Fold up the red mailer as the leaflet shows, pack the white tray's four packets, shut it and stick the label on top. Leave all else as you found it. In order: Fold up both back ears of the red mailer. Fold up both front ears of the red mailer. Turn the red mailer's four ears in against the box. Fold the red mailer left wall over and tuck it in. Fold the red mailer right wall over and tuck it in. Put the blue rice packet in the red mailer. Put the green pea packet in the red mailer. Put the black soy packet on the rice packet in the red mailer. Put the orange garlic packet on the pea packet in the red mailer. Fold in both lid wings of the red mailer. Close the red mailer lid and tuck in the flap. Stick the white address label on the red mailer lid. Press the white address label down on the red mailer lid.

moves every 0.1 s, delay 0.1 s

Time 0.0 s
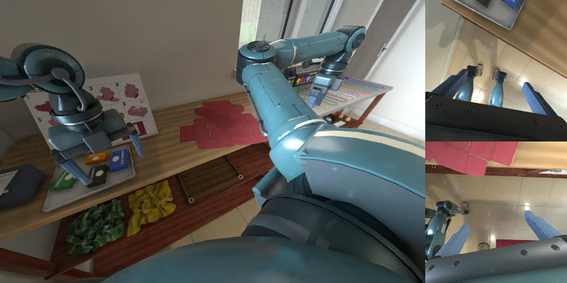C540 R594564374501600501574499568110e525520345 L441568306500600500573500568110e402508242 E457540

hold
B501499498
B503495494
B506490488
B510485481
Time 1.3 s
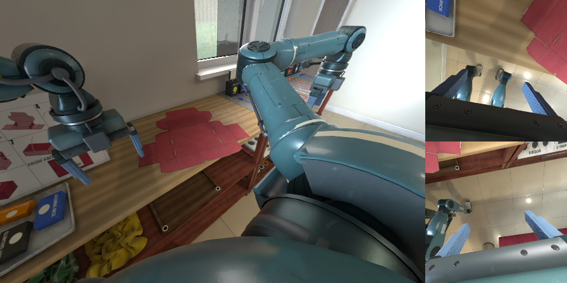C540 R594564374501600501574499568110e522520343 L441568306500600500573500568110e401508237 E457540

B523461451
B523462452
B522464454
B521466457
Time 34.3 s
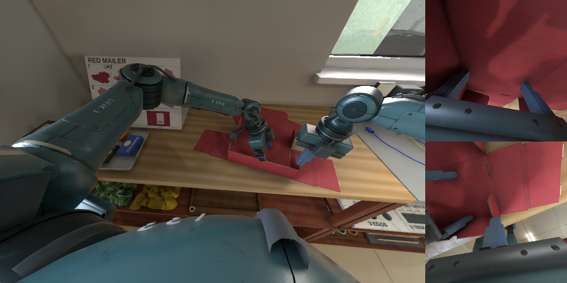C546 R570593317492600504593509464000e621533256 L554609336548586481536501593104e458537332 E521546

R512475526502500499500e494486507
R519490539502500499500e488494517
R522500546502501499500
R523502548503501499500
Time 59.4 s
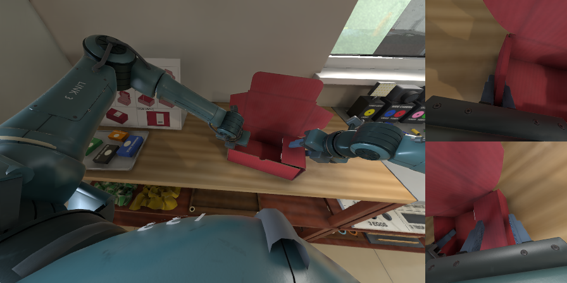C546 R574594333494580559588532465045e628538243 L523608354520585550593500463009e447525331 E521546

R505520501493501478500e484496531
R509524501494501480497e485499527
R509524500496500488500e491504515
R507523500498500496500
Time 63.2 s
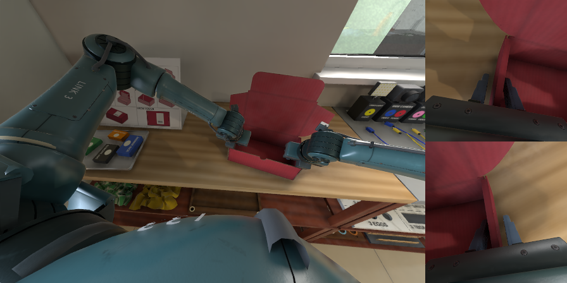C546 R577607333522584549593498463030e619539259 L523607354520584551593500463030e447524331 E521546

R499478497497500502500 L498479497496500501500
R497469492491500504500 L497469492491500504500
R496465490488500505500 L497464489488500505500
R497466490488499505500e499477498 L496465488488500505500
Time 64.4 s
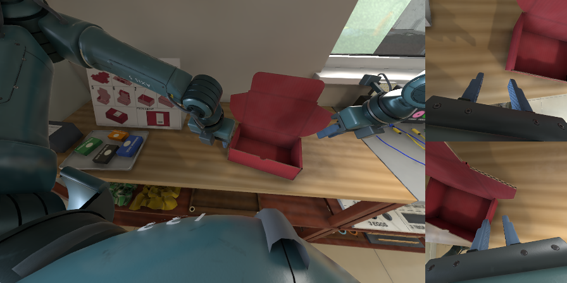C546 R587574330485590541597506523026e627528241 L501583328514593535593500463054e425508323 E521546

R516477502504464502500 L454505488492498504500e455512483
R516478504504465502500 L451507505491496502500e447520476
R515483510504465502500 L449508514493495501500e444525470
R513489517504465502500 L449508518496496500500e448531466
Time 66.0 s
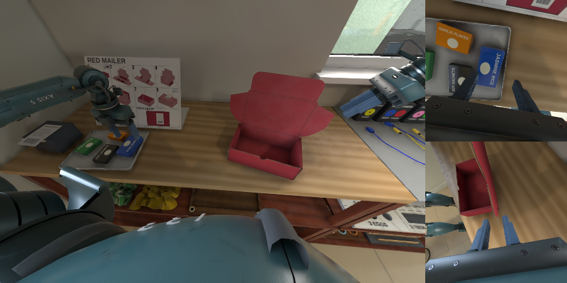C546 R599561341448584517537504593026e619530258 L417594348501600500599499486068e376539284 E521546

L500500501
hold
hold
hold
R499500500 L500499499
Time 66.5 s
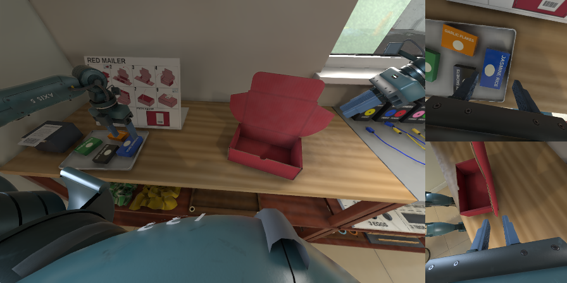C546 R599561341448584517537504593026e619530258 L416594348500600500599500486068e376539284 E521546

R499499499
hold
hold
hold
L497515502500500500496
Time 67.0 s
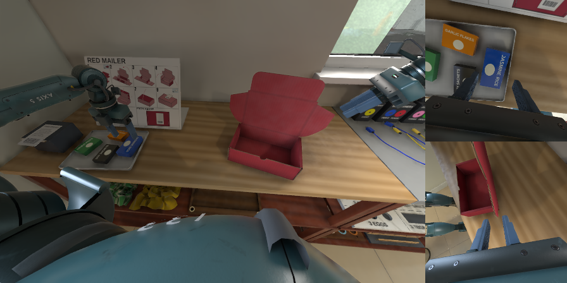C546 R599561341448584517537504593026e619530258 L416594348500600500599500485068e376539284 E521546

L495529503
L496530502
L498523501
R500500500 L500515501
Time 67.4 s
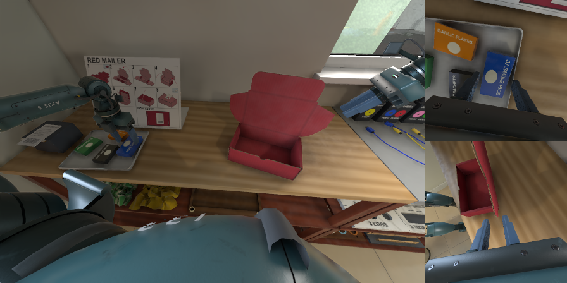C546 R599561341448584517537504593026e619530258 L415603349500600499599500485064e376539285 E521546

L500510500
hold
L500501500501500500497
hold
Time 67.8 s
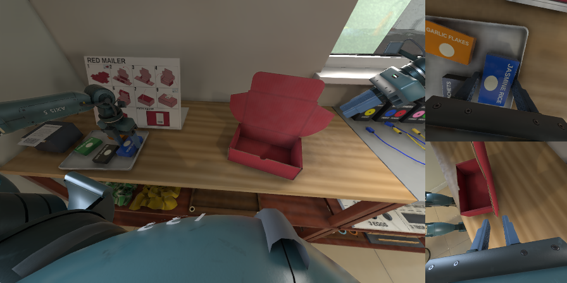C546 R599561341448584517537504593026e619530258 L415608349500600500599500485064e376539285 E521546

L500500500500500500496
hold
L500500500500500500496
hold
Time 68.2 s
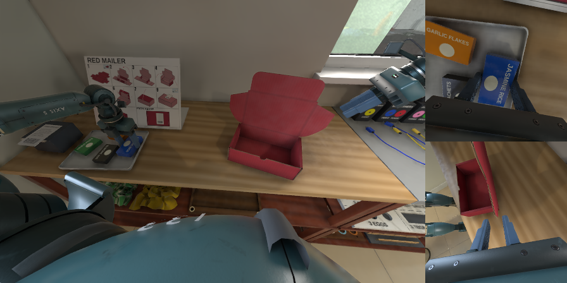C546 R599561341448584517537504593026e619530258 L415608349500600500599500485057e376539285 E521546

L500500500500500500496
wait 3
L500488500
L502475499
L510462496500501500500
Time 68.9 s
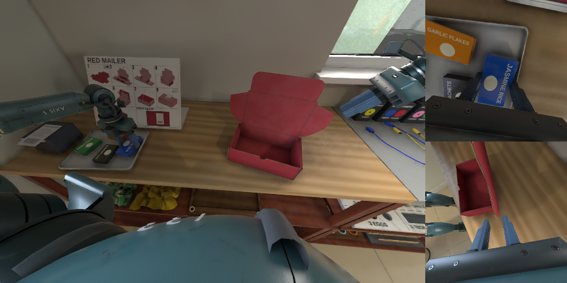C546 R599561341448584517537504593026e619530258 L415606349500600500599500485054e376539285 E521546

L519456492
L532462487500502500500
L542475483500503500500
L548487481499503500500
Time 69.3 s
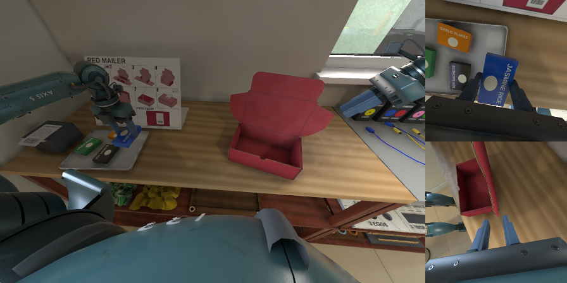C546 R599561341448584517537504593026e619530258 L423589346500600501599500484054e376538286 E521546

L551495480499503500500
L551497480500503500500
L552498479500503499500e520482528
L552497479500503499500
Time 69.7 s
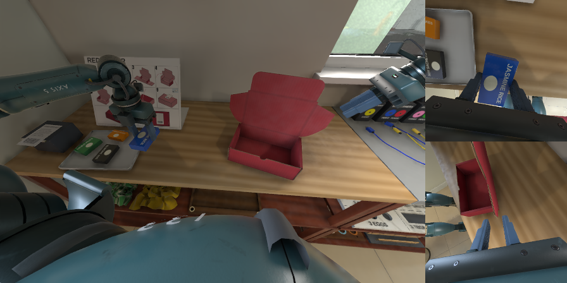C546 R599561341448584517537504593026e619530258 L444586337499600501598501479054e381533295 E521546

L552497479500503500500
L551498480499503500500
L552497480499503499500
L551497480500503499500e543480530
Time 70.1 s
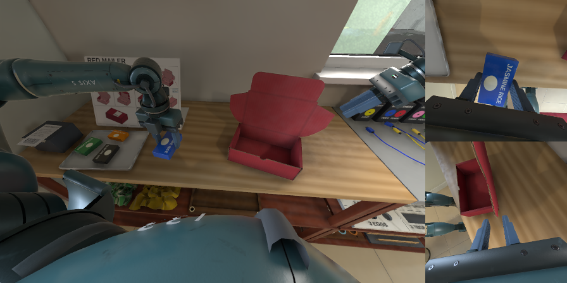C546 R599561341448584517537504593026e619530258 L466585328499600500597501475054e394525309 E521546

L552497480500503499500e548480528
L553497484500503499500e552482525
L554498490500503499500
L555498501500503500500
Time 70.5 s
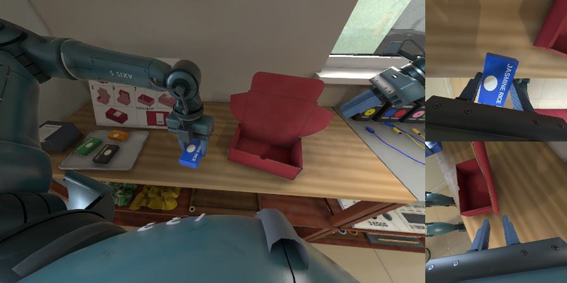C546 R599561341448584517537504593026e619530258 L488584320499600500596501471054e414517321 E521546

L555499509500503500500
L554500513500503499500
L554500515500503499500
L554499516500503499500e551502503
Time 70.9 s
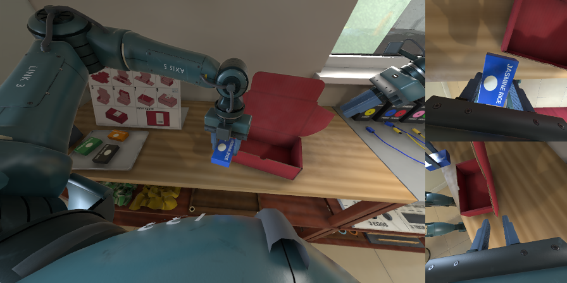C546 R599561341448584517537504593026e619530258 L512583322499600500594501466054e438515328 E521546

L554499515501503499500e551502499
L553500515e551505496
L554500516e553507492
L553500516
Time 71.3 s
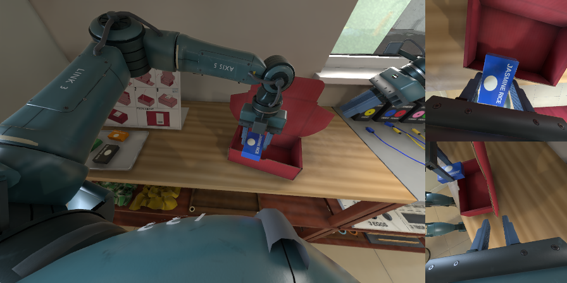C546 R599561341448584517537504593026e619530258 L535584327500600500593500463054e461517328 E521546

L551503515
L542517513
L529534511
L514548508
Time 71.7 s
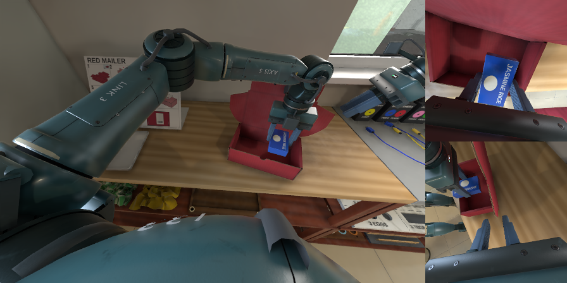C546 R599561341448584517537504593026e619530258 L556587332500600500593500463054e482523323 E521546

L504551505
L499538503
L498522502
L499509501
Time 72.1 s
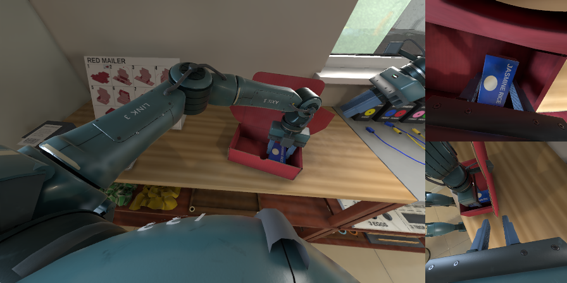C546 R599561341448584517537504593026e619530258 L560606334500600500593500463054e488534321 E521546

hold
L500499501500501501500
hold
L500500500500500500500
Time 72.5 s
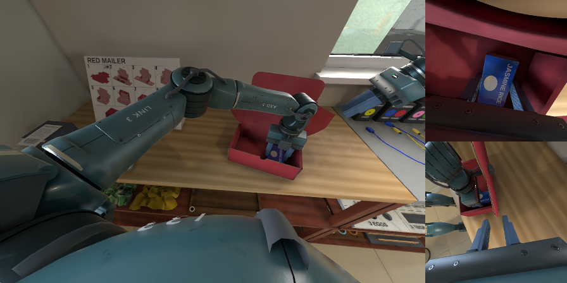C546 R599561341448584517537504593026e619530258 L560608334500600500593500462054e488536321 E521546

hold
hold
L499500500500500500513
hold
